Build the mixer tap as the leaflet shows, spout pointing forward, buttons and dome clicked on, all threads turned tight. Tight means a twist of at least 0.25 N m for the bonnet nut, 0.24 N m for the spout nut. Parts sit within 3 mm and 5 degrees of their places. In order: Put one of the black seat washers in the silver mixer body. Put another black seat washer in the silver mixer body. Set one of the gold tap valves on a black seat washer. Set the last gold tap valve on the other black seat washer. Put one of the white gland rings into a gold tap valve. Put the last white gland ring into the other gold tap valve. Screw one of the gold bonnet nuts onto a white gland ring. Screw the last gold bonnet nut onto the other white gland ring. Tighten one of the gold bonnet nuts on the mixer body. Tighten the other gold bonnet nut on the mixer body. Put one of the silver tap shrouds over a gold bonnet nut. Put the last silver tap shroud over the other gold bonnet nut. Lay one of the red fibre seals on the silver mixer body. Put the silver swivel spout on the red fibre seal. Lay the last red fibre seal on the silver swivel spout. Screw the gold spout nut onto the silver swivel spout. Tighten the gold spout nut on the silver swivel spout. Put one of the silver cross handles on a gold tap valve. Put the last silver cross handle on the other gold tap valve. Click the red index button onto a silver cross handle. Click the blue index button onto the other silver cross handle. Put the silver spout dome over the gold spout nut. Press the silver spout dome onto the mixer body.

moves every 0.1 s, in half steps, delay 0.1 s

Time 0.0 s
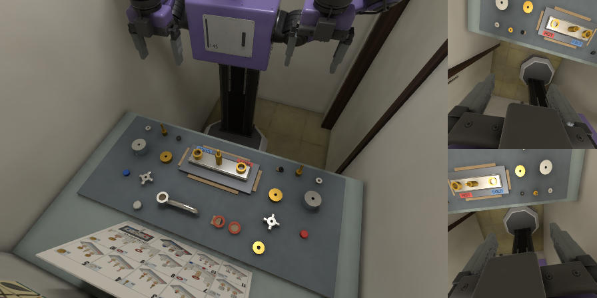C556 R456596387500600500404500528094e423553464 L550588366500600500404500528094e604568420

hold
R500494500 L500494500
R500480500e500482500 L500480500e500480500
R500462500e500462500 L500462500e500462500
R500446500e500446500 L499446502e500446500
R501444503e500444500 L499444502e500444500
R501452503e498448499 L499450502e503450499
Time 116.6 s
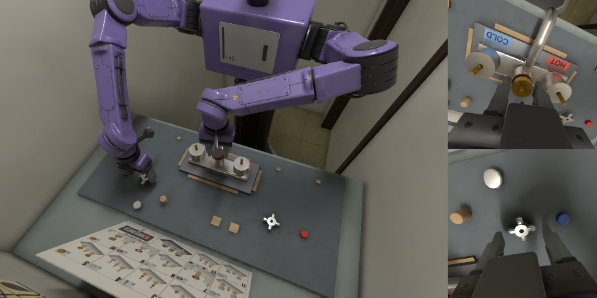C556 R428675338500600500407500536069e428572407 L493657348500600500600500503042e571573348

L500498500500366500500
L500498500500366500500e477452532
L500498500500366500500
L502500501500366500500
L502500501500366500500e471454542
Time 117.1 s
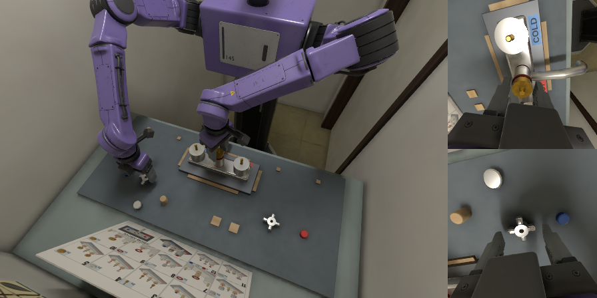C556 R428674338500600500407500536069e428572407 L493657348500600500553500585042e566562355

L500500500500366500500
L500500500500366500500
L500498500500366500500e464462547
L500498500500366500500
L500498500500364500500
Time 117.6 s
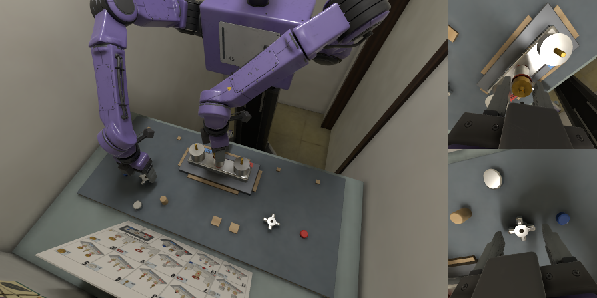C556 R428674338500600500407500536069e428572407 L493657348500600500460500592042e559553365

L500500500500364500500
L500500500500366500500
L500500500500370500500e462482551
L501500498500388500500
L501500498500412500500
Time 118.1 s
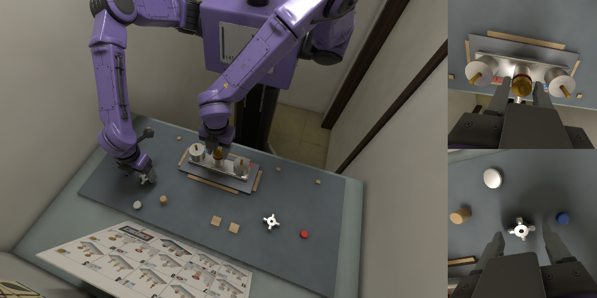C556 R428675338500600500407500536069e428572407 L493657348500600500402500521042e551548376

L501500498500446500500
L500500500
hold
hold
hold
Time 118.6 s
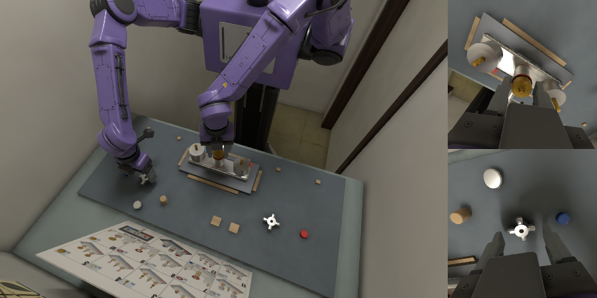C556 R428674338500600500407500536069e428572407 L493657348500600500400500497042e549548379

L502500501500502500482
L500500500500508500500
L500500500500526500500
L500500500500550500500
L499500502500582500500
L499500502500608500500
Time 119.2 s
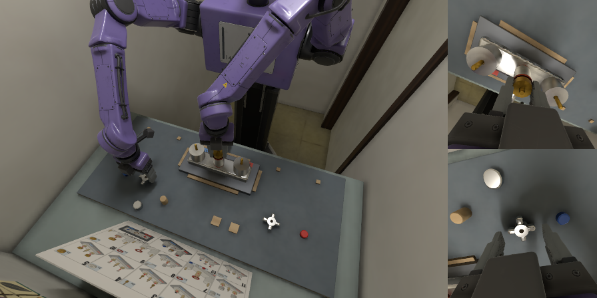C556 R428674338500600500407500536069e428572407 L493657348500600500401500515032e551548376

L499500502500626500500
L500500500500632500500e544526439
L500500500500634500500
L500500500500634500500
L500500500500634500500
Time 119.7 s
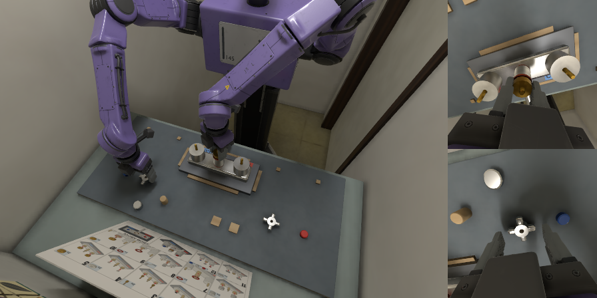C556 R428674338500600500407500536069e428572407 L493657348500600500451500587032e559553365

L500500500500634500500e539544447
L500500500500634500500
L500500500500634500500
L500500500500634500500
L500500500500634500500e529552458
